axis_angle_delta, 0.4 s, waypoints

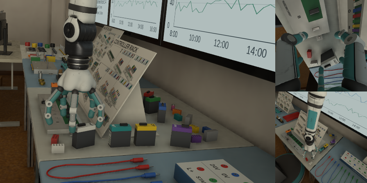R 262 -284 843, 0 0 -100, 38 -92 0, 123, tips 0 -69 147, 67 -22 147, 41 56 147, -41 57 147, -66 -22 147. Base. Camera 124 -1185 1160, 32 92 -24, 95 -31 9

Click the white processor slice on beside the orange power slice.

position: 0.0 0.0 -0.6; rotation: -0.53 -0.85 -0.05 0.1; gripper: 12.0; thumb: 0.0 0.0 0.0; index: -0.3 0.1 0.0; middle: -0.2 -0.3 0.0; ring: 0.2 -0.3 0.0; little: 0.3 0.2 0.0
base: 0.0 0.0 0.0
